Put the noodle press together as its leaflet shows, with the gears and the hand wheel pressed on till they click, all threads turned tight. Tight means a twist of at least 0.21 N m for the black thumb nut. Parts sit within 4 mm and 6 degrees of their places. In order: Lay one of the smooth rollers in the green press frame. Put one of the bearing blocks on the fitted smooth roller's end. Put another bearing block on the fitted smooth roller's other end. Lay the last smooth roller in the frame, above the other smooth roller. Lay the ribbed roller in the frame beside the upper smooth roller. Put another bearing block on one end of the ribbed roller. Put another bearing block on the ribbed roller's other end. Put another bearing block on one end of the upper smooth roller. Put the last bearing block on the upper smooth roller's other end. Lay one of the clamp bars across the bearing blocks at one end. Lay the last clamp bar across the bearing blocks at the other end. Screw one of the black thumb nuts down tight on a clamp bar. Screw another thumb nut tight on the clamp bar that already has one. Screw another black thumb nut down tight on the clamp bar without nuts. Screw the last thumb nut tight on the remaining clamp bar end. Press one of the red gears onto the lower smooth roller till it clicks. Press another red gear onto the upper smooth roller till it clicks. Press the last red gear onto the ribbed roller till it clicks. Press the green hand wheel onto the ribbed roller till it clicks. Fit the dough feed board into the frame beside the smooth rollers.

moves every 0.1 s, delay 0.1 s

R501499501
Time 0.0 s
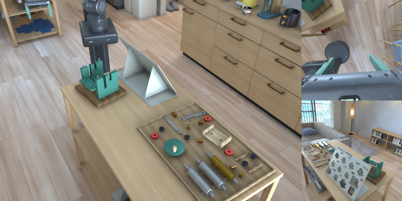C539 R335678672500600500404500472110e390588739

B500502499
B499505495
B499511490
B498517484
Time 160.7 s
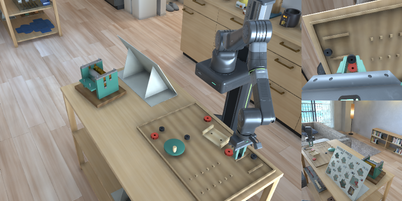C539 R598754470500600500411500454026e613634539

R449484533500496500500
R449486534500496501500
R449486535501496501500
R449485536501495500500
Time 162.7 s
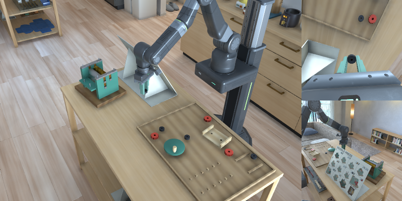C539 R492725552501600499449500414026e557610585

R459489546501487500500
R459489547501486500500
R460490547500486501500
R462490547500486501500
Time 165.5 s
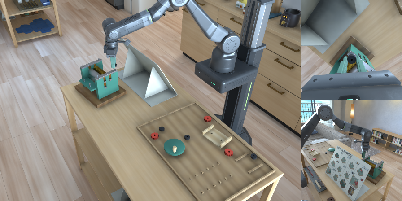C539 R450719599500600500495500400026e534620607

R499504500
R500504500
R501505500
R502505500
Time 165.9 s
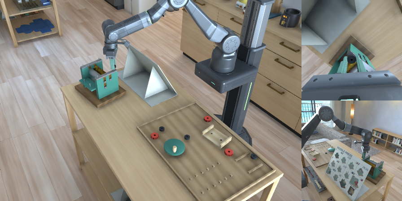C539 R449721599500600500495500400026e533621606

R502505500
R501505500
R501503500
hold
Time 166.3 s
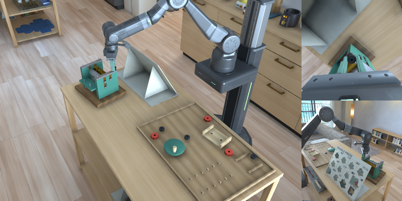C539 R449723599500600500495500400025e532622606

hold
R501499500
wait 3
R501500500500523501500
R501501501500547501500
R501502501500555500500
R501502501500556500500
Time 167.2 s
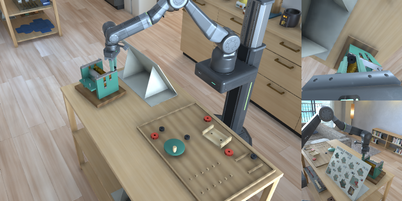C539 R449723599500600500461500408025e532622606

R501502500500556500500
R501502500500556500500
R501502500500556500500
R501502500500556500500
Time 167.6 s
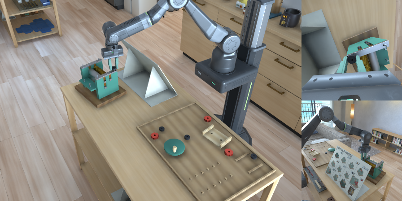C539 R450723599500600500405500468025e532622606

R501502500500555500500
R501502500500555500500
R500502500500556500500
R500502499500556500500
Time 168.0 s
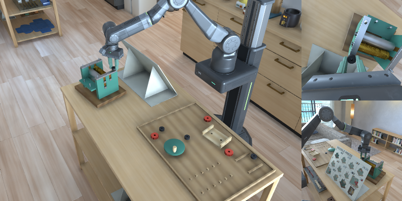C539 R450723599500600501413500549025e532622606

R500502499500556501500
R500502500500556501500
R500502500500556501500
R499502500500556501500
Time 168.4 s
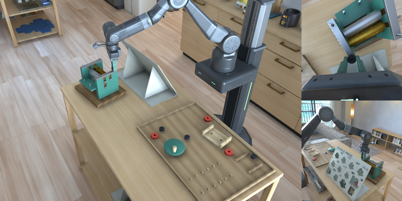C539 R450723599501600500479500598025e532622606

R500502500500556500500
R500502500499556500500
R500502500500556500500
R500502500500556500500
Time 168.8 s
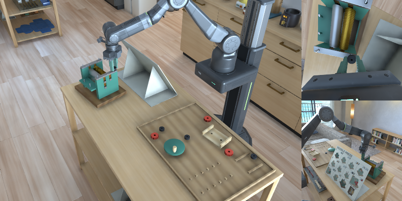C539 R450723598500600500559500581025e532622606

R500502500500556501500
R500502501500555501500
R500502501500555500500
R500502501500556500500
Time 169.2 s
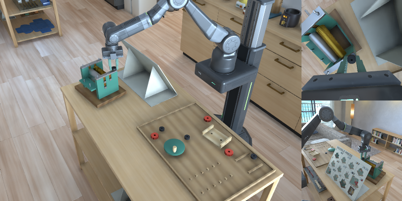C539 R450723598500600500600500510025e532622606

R500502501500556501500
R500502501500554501500
R500502501500544500500
R500502501500531500510
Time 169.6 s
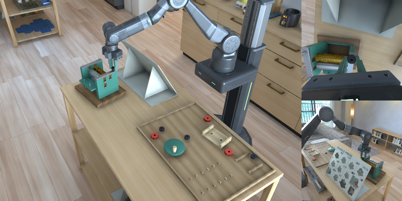C539 R450723598500600500574500433025e532622606

R500502501500516500500
hold
hold
R502498500500496501500
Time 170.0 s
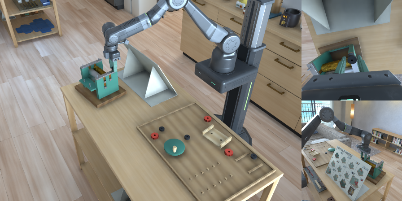C539 R449724599500600500552500415035e531623606

R502497500500476501500
R502497500500454500500
R502498500500444500500
R502499500500442500500
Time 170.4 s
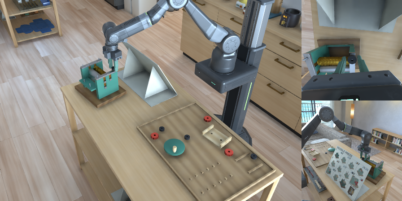C539 R449723599500600500579500438035e532622606

R502499500500442500500
R501499500500442500500
R501499500500442500500
R501499500500443500500
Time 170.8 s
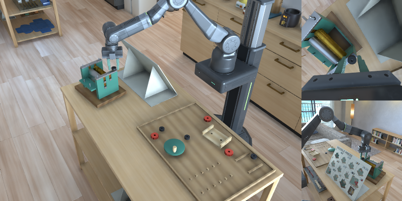C539 R450723599500600499598500521035e532622606

R501499500500443500500
R501499500500442500500
R501499500500442501500
R501499500500442501500
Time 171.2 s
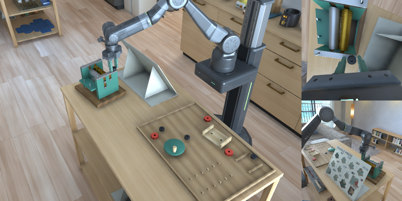C539 R450723599501600500547500588035e532622606

R502499500500442500500
R502500500501442500500
R501500500501442500500
R501499500500442500500
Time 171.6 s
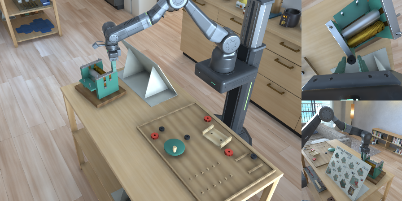C539 R450723599500600500462500593035e532622606

R501499500500443500500
R501499500500443500500
R501499500500442500500
R501499500500442500500
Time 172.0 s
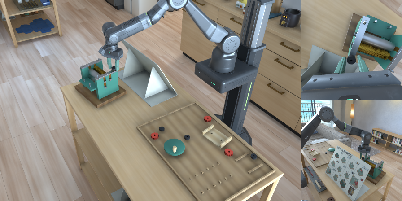C539 R450723599500600500405500531035e532622606

R501499500500442500500
R501499500500442501500
R501499500500442501500
R502498500500444500500
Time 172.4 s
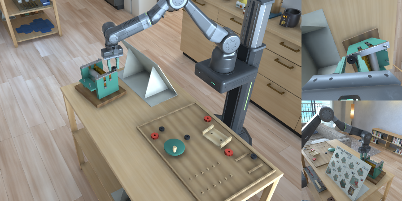C539 R449723599500600500416500446035e532622606

R502499500500453500500
R501499500500464500482
R501499500500480500500
hold
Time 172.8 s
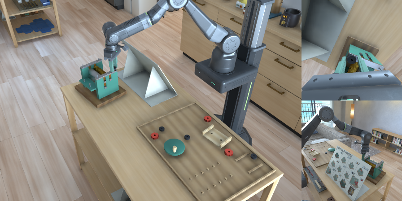C539 R450723599500600500471500404035e532622606

hold
hold
hold
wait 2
R502499500500524500500
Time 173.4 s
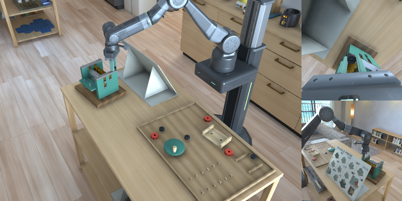C539 R449723599500600500476500403025e532622606

R502499500500549500500
R501499500500558500500
R501499500500558500500
R501499500500558500500
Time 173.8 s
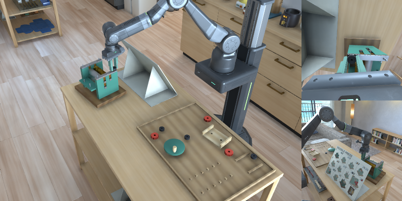C539 R450723599500600500427500432025e532622606

R501499500500558500500
R501499499500559500500
R500499499500559500500
R500499499500558500500
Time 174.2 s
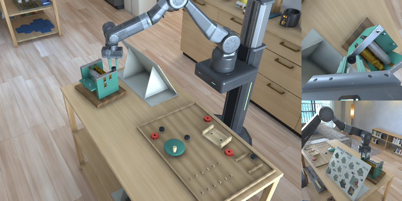C539 R450723599500600500400500502025e532622606

R500499499500558501500
R500499500500559501500
R499499500500559500500
R499499500500558500500
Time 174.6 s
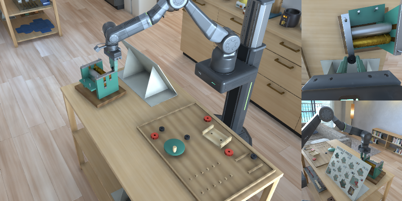C539 R450723599501600500447500585025e532622606

R499500500500558501500
R499500500500558501500
R499500500500559501500
R499500501501559501500
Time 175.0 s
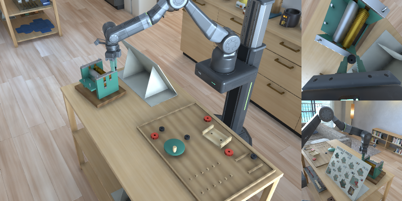C539 R450723599501600499532500595025e532622606

R499500501501558500500
R499500501500558500500
R499500501500559500500
R500500502500559500500
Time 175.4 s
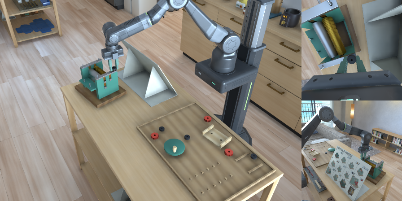C539 R450723598500600499593500536025e532622606

R500500502500558500500
R500500502500558500500
R501500502500556500500
R501500502500545500500
